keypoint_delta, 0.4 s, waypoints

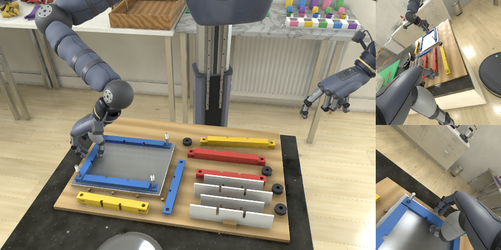R -282 591 623, -2 100 0, -99 -2 15, 30, tips 15 23 125, 24 68 125, 6 68 125, -10 40 63, -21 39 58. L 365 489 670, 0 100 0, 99 0 12, 96, tips 15 12 123, 24 -105 124, 6 -106 125, -10 -40 67, -21 -39 60. Base. Camera 635, -1 62 78, 100 2 0

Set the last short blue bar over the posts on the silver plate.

R501430500494500501503500500t500502500i500500500m500500500r500500503l500500501 L500500500t500500500i500500500m500500500r500500500l500500500 B500500500
